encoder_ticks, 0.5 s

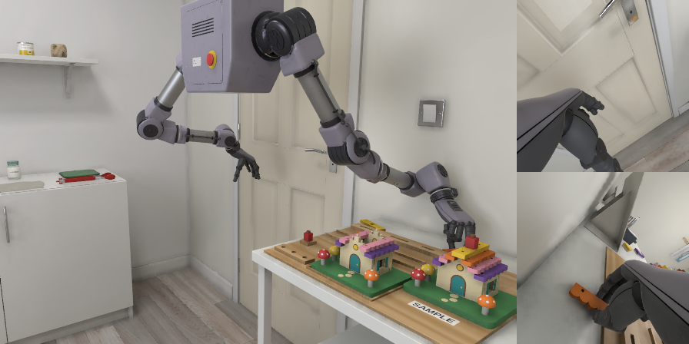R joints 25 10 45 -30 -84 105, 459 -487 820, -12 -4 -99, -26 -96 7, 17, tips 15 31 124, 22 63 125, 5 63 125, -11 40 62, -27 38 56. L joints -32 33 119 15 -48 21, 329 386 891, 0 1 -100, -100 0 0, 96, tips 15 12 123, 26 -105 124, 5 -106 125, -16 -106 122, -40 -102 103. Torso joints 575. Base. Camera -634 -1008 1237, 58 79 -18, 81 -59 1
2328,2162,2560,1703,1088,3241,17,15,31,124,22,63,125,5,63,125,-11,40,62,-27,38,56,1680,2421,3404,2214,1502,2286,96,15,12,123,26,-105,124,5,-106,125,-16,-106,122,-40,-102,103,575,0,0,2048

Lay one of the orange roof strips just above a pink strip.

2316,2163,2595,1709,1069,3230,2,16,40,122,22,58,124,5,59,124,-11,41,57,-27,39,53,1680,2420,3404,2213,1502,2285,96,15,12,123,26,-105,124,5,-106,125,-16,-106,122,-40,-102,103,575,0,0,2048
